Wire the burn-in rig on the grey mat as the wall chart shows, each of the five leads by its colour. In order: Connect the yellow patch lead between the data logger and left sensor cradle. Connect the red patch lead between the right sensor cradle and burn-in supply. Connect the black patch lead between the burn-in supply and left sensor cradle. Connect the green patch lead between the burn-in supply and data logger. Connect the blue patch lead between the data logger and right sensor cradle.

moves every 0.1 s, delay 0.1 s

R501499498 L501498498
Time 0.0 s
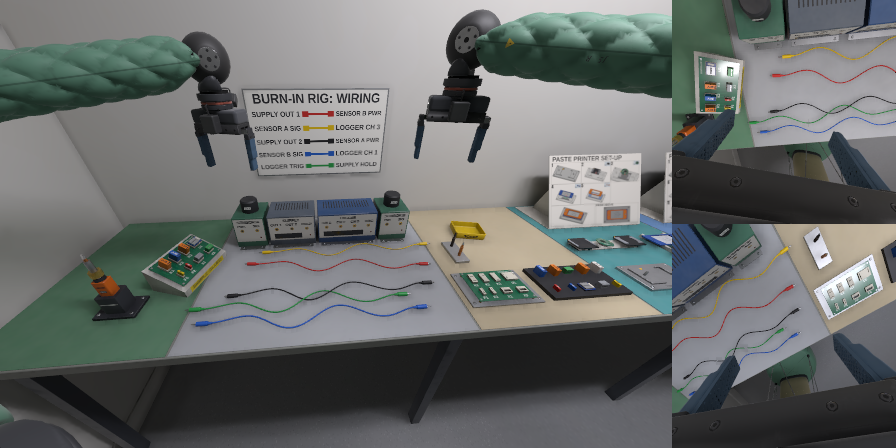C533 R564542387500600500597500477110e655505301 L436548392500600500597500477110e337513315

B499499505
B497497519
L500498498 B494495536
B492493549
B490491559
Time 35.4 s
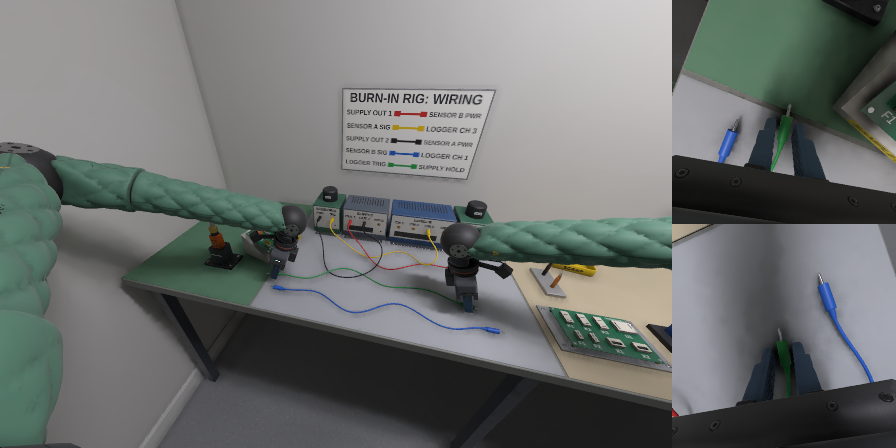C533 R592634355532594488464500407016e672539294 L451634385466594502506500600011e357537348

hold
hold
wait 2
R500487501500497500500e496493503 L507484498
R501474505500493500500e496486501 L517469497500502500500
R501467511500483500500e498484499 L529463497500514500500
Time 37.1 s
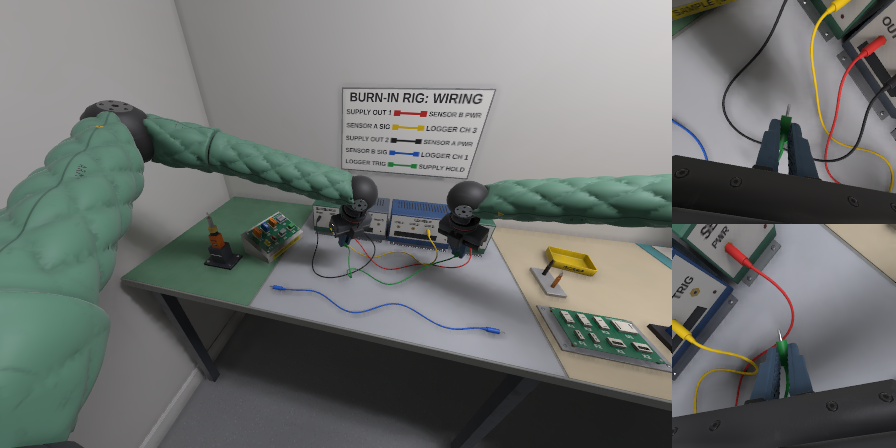C533 R592613387525594523568500427011e669527293 L510613399486594531592501540011e398522368

R500504536500468500500 L552505539501533499500e535517514
R500505530500472500500 L540506536501530499500e527517511
R500505523501478500500 L527506530501525499500e518517508
R501505519501487500500 L515506523500515499500e513515506
R502505515 L507504517500506499500
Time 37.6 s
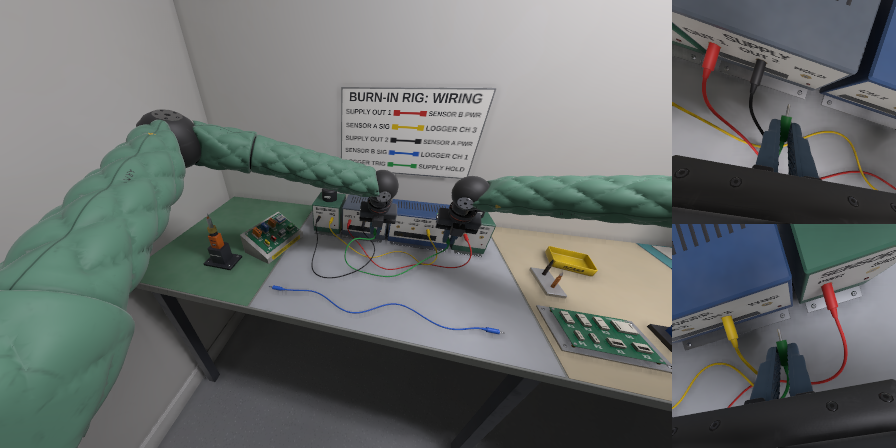C533 R592616406509594533596500473011e668531295 L535616419505594534598501482011e413528374

R500503508 L502502510
L499500503
hold
R500497499
hold
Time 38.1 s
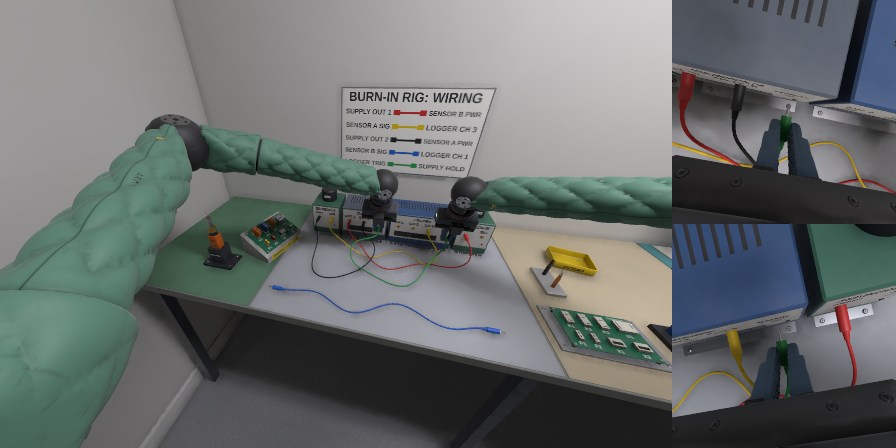C533 R593618410508594533597500476011e667533297 L538617423508594533597500476011e415529374

hold
R498499499 L498500500
R498498499 L497500500
L497499499
hold
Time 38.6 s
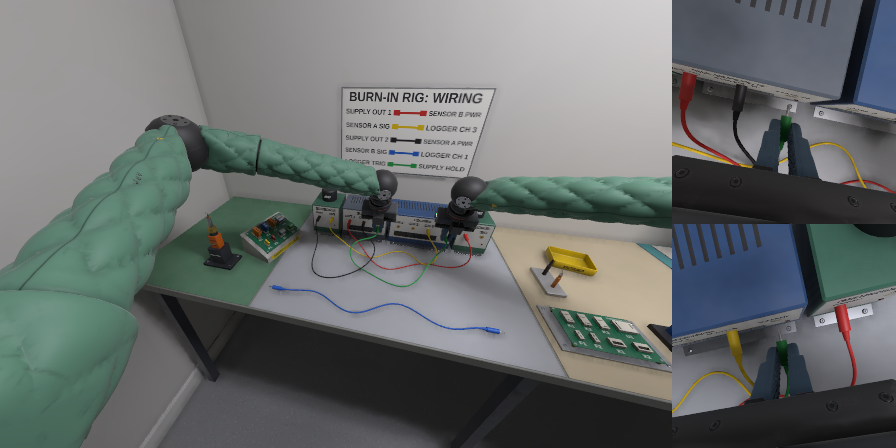C533 R593618410508594533597500476011e667533297 L537618424508594533597500477011e415530374

hold
hold
R498498500 L499498500
R499499502 L500498502
R499499504 L501498504
R500498505 L501498504
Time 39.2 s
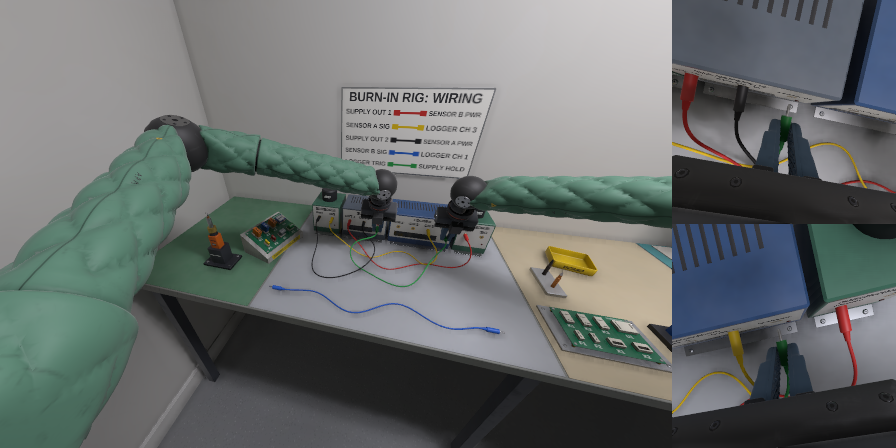C533 R593618411508594533597500476011e667533298 L537618424508594533597500477011e415530375

R500498504 L500498504
R500498503 L500498504
R500498503 L500498504
R500498504 L500498504
R500498505 L500498504
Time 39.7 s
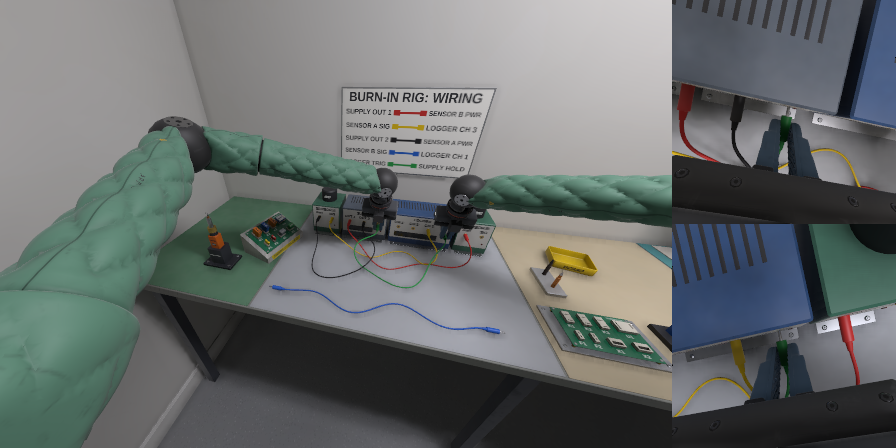C533 R594618413508594533597500476011e666533299 L538618427508594533597500477011e416530375

R500498505 L500498505
R501498506 L500498506
R501498506 L500498506
R501498507 L501498507
R501498508 L501498507
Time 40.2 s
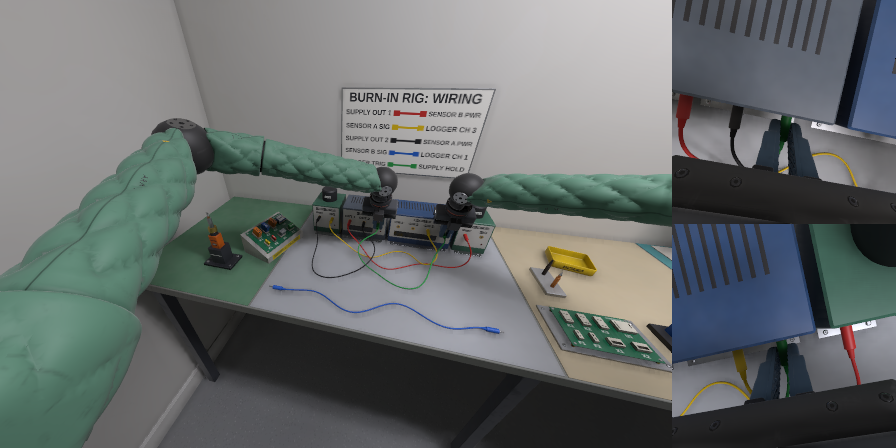C533 R594618416508594532597500476011e665534301 L539618429508594532597500476011e417531376

R501498507 L501498507
hold
R501498506502500500500 L501498507502500499500
hold
hold
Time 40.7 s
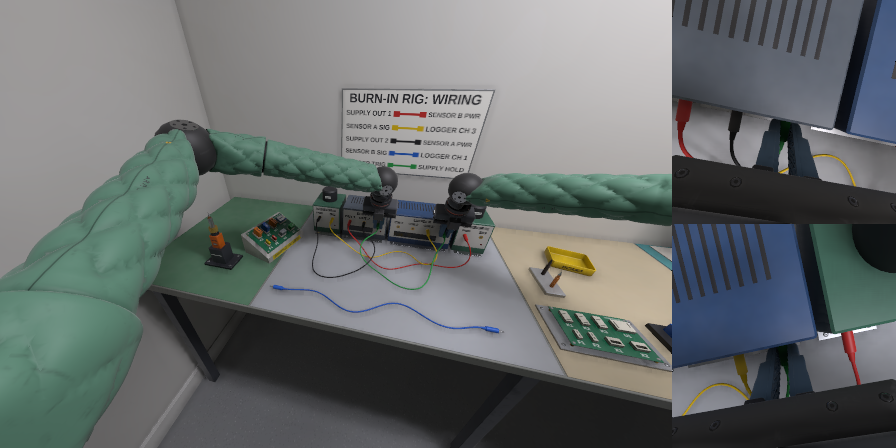C532 R595618417508595532597500477011e665534303 L539618431507595532597500477011e418532377

R500498502 L499498502
R498497497 L498498497e500499500
hold
hold
hold
hold
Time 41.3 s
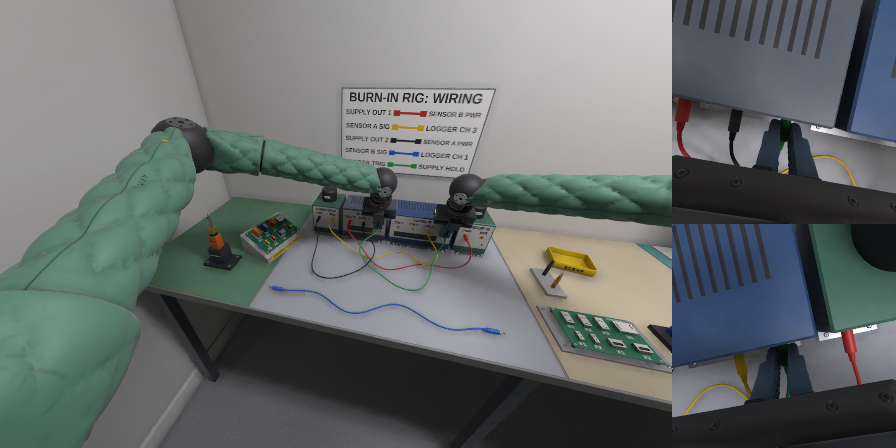C533 R594618415508594533597500476011e665534300 L538618429508594533597500476011e417531375

hold
R499497499500500500510 L498497498500500500510
L499497499
R499496499
L499497499
R499498499 L499497499
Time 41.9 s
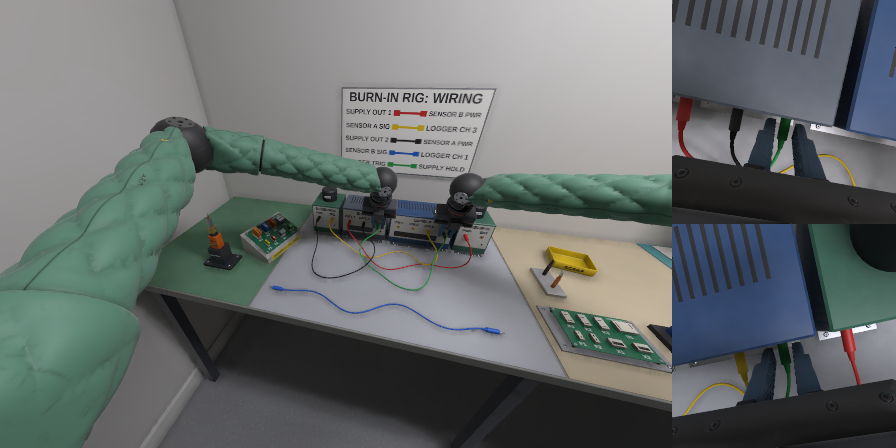C533 R594617416508594533597500476021e665533300 L539617429508594533597500476021e417530375

R498496497 L497496497
R498491488500502500500 L490491489500497500500
R498487478500506500500 L480486479500492500500
R499486466500516500500e504491492 L466486469500482500500e480491493
R500488455500525500500 L454489462500473500500e475489491
